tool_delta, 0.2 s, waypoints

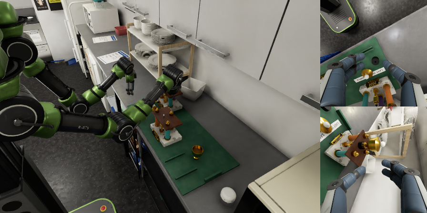R 73 589 960, 9 42 91, 5 -91 41, 37, tips 0 -27 145, 12 26 147, -12 26 147. L -196 714 1075, 0 100 0, 9 0 100, 39, tips 0 28 145, 12 -28 147, -12 -28 146. Base. Camera 1856, 0 62 78, 100 1 0

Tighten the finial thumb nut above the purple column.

R476493496503477546500t500500500i500500500m500500500 L500500500500500500501t500500500i500500500m500500500 B500500500
